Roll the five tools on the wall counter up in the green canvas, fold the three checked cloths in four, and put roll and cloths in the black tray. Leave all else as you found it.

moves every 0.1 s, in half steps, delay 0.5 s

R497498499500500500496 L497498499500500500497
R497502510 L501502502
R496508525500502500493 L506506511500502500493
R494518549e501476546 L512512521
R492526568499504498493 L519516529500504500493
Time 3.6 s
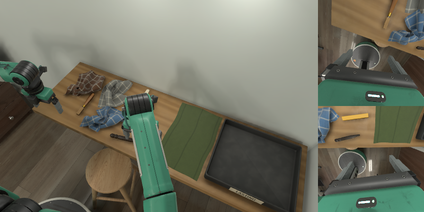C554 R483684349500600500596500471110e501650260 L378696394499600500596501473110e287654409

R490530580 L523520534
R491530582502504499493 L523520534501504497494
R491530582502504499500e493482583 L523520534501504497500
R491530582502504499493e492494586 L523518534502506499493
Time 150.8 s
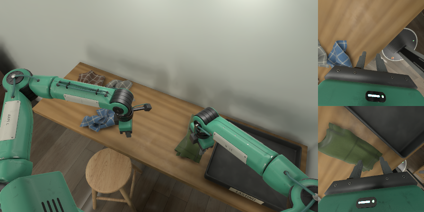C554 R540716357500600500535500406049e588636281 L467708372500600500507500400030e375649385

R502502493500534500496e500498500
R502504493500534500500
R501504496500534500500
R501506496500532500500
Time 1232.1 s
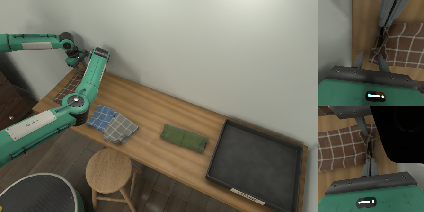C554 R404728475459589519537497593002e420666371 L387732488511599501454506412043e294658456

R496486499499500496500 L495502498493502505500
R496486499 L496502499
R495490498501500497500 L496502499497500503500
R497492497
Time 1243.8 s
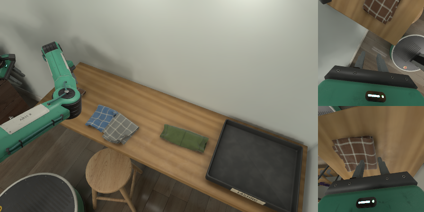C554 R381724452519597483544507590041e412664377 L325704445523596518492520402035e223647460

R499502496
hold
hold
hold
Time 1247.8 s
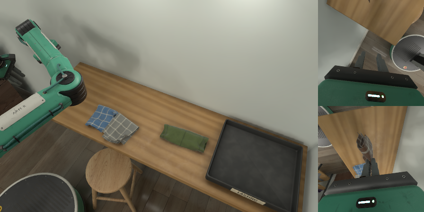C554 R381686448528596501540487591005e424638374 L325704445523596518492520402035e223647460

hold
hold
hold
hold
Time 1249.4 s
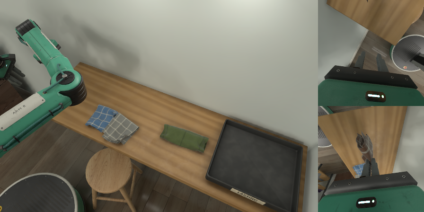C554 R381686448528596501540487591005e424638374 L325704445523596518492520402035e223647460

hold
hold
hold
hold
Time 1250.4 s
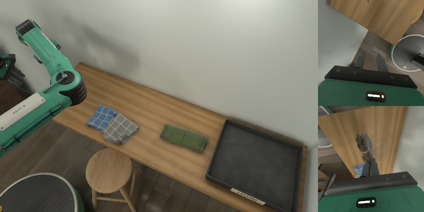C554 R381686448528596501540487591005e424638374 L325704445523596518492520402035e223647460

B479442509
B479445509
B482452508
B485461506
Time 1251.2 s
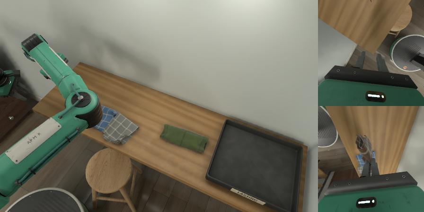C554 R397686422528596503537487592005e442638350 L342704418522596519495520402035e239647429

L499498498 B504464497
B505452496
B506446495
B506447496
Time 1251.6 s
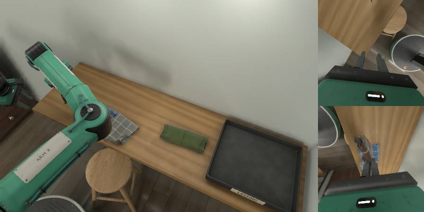C554 R403686412527596503535487593005e449639342 L348704407522596519497521402035e245647417

B505456497
B503471498
B501487498
B504491497
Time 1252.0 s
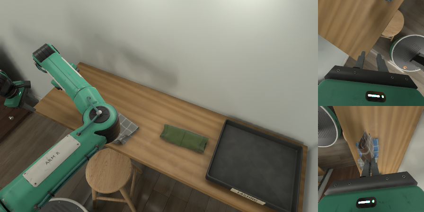C554 R415686408528596502536487592005e462638335 L360704403522596519496520402035e258647413

B511484494
B519470489
B526459485
B530451482
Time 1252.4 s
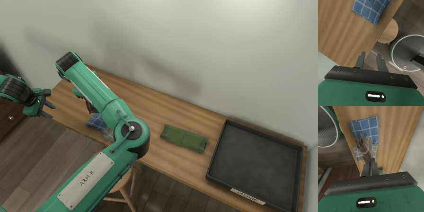C554 R435686398527596503537487592005e479639326 L380704394522596519495520402035e276647406

B532447481
B531449482
B528455484
B523463486
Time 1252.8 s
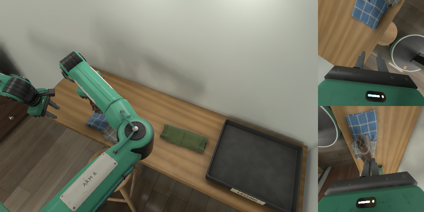C554 R442685398529596502538487591005e488638324 L387704394523596518493520402035e287647407

B517473490
B510485494
B506492496
B509488493
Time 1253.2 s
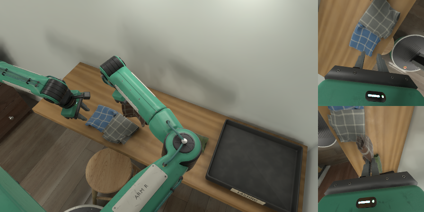C554 R480686391527596500544487589005e522638314 L425704391523596517487520403035e326647410

B517476488
B526464483
B532456479
B536451476
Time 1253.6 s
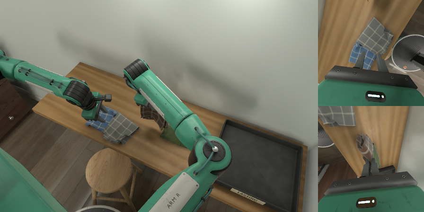C554 R495686388527596500546487588005e532638311 L440704389524596516485520403035e338647411

B535451476
B532455478
B525464482
B518474487
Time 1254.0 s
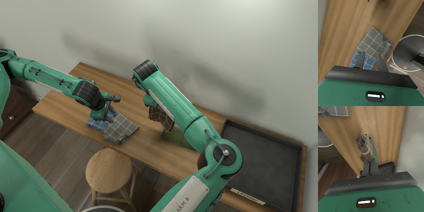C554 R507685385529596499549487586005e544639307 L452704388525596515482520404035e354647413

B509487493
hold
hold
R494498500499500498500
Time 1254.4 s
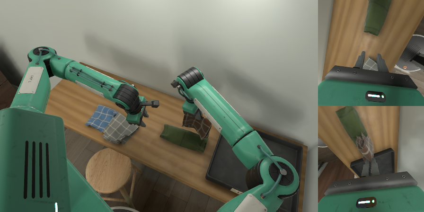C554 R543686376527596497555487583005e572638296 L488704383525596514475520405035e389647415

hold
hold
hold
hold
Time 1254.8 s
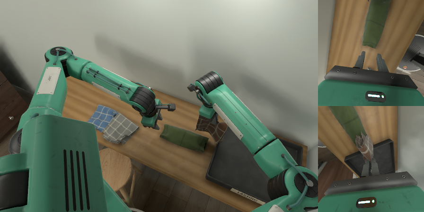C554 R554686372527596496557487581005e581638291 L499704380525596513473520406035e401647415

hold
hold
hold
hold
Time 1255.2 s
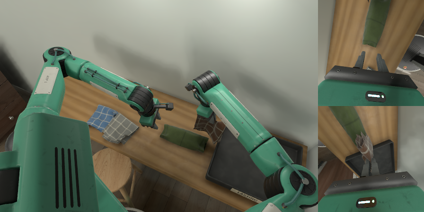C554 R553686372528596496557487581005e581638292 L498704380526596513473520406035e401647415

hold
hold
hold
hold
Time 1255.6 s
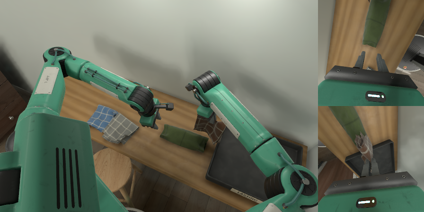C554 R553686372528596496557487581005e581638292 L498704380526596513473520406035e401647415

hold
hold
hold
R521498495500498500500
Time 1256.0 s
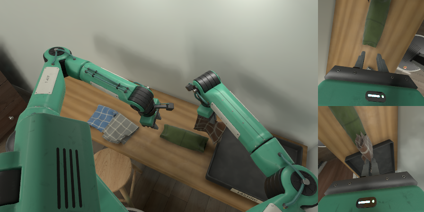C554 R553686372528596496557487581005e581638292 L498704380526596513473520406035e401647415

R545498495498496501500
R573498491497494503500
R590500490497492503500
R599500486497492503500
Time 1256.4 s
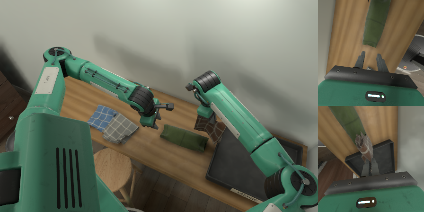C554 R553686372528596496557487581005e581638292 L498704380526596513473520406035e401647415

R598498483495490504500
R594498478495490504500
R593498474496490501500
R591498468496492501500
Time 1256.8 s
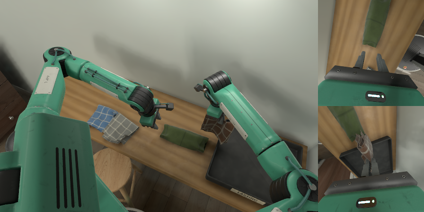C554 R564686372527596495554489583005e583638288 L498704380526596513473520406035e401647415

R587500465496492501500
R585502459495494504500
R583504454493496505500
R585508451492500503500
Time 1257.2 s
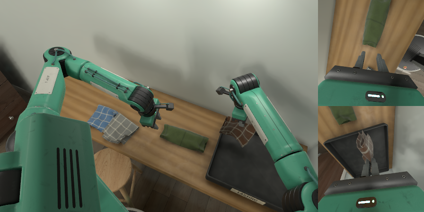C554 R584686369524597493548494587005e588638281 L498704380526596513473520406035e401647415

R581514453492500503500
R574514457494500502500
R565514460494500502500
R548510468
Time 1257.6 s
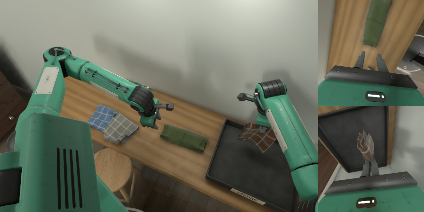C554 R605687360522597491543499590005e594637271 L498704380526596513473520406035e401647415

R533508478498500501500
R517502488
hold
hold
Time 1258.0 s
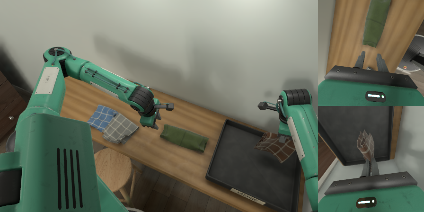C554 R621690352520597486543504590005e596638266 L498704380526596513473520406035e401647415

hold
hold
hold
hold
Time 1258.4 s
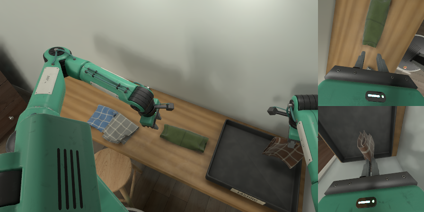C554 R626692349520597485543505590005e596639265 L498704380526596513473520406035e401647415

hold
hold
hold
hold
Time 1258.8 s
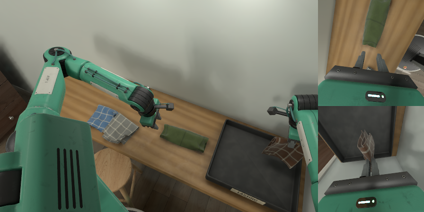C554 R626692349520597485543505590005e596638265 L498704380526596513473520406035e401647415

hold
hold
hold
R499498496498500501500
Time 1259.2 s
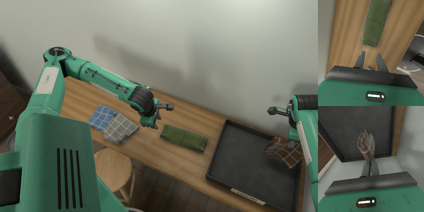C554 R626692349520597485543505590005e596638265 L498704380526596513473520406035e401647415

R499500496
R502508495
R506518492
R509530488
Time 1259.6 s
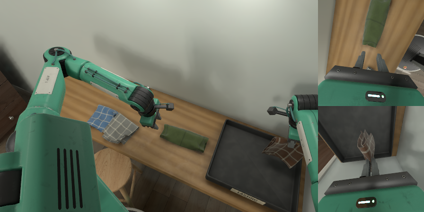C554 R626692349520597485543505590005e596638265 L498704380526596513473520406035e401647415

R511540488498500501500
R511544490
R508544493498500501500
R505544496498500501500
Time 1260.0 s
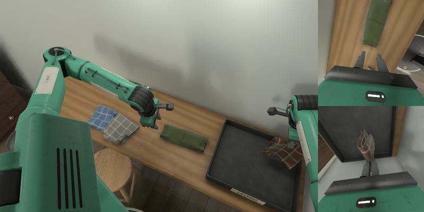C554 R626694349520597485543506590005e596639265 L498704380526596513473520406035e401647415

R505544502498500501500
R505544509498500501500
R507542514498500501500
R509538520498500501500
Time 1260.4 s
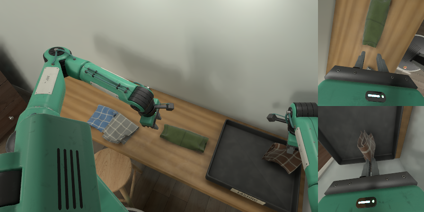C554 R628702347519597484543507590005e596643265 L498704380526596513473520406035e401647415

R512536521498500501500
R512534523
R510534524
R509532520
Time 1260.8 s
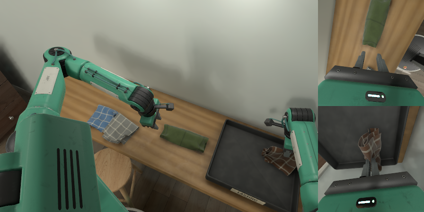C554 R630711349518597482543509590005e595647268 L498704380526596513473520406035e401647415

R508528516
R506520511501500497500
R503514508
R503506501502500499500
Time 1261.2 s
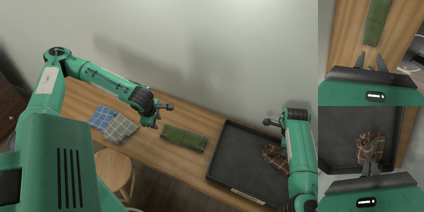C554 R633719354517597481543510589005e590651277 L498704380526596513473520406035e401647415

R499502498
hold
hold
hold
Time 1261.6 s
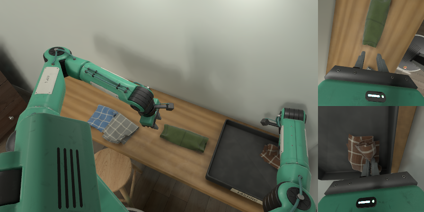C554 R635725358518596481544509590005e584654285 L498704380526596513473520406035e401647415

hold
hold
R496498495
hold
hold
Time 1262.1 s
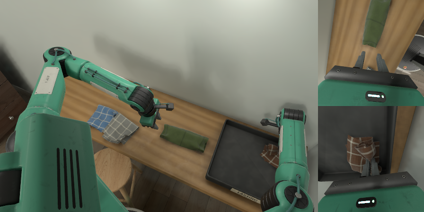C554 R635726358518597482543509590005e583655286 L498704380526596513473520406035e401647415

hold
R497484497
R496468495
R493450492
R488442489
R483438489
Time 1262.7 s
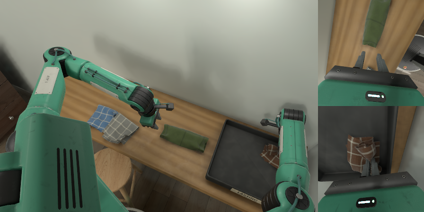C554 R635726358518597482543509590005e583655285 L498704380526596513473520406035e401647415

R478440485
R471442483
R464448481
R462454482
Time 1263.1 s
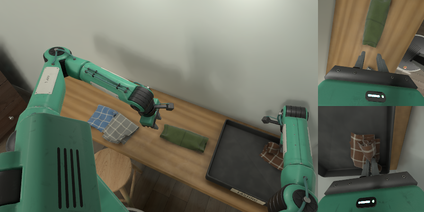C554 R634719357518597482543509590005e586652283 L498704380526596513473520406035e401647415

R464462481
R469470485
R477478489
R487490492
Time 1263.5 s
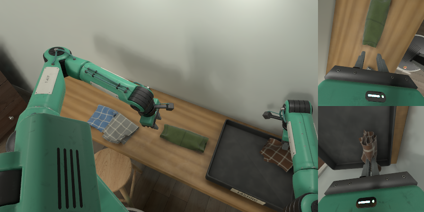C554 R628706354519597482543508590005e592645274 L498704380526596513473520406035e401647415

hold
hold
R499498498
hold
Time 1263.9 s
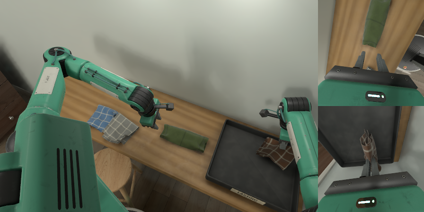C554 R621699352518597482543509590005e595642269 L498704380526596513473520406035e401647415

hold
hold
R500498500
hold
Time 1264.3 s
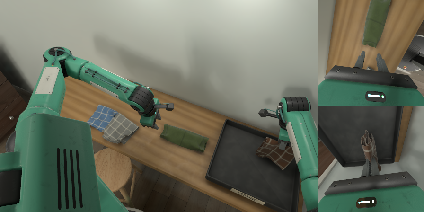C554 R621699351518597482543509590005e595642269 L498704380526596513473520406035e401647415

hold
hold
hold
hold
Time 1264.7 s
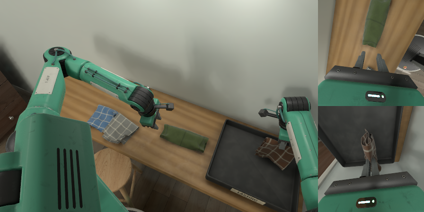C554 R621699351518597482543509590005e595642269 L498704380526596513473520406035e401647415

hold
hold
hold
hold
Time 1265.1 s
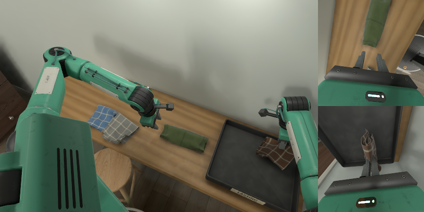C554 R621699352518597482543509590005e595642269 L498704380526596513473520406035e401647415

hold
Re497480510
R497496499e497456510
Re497446510
Re493452511
Re488442515
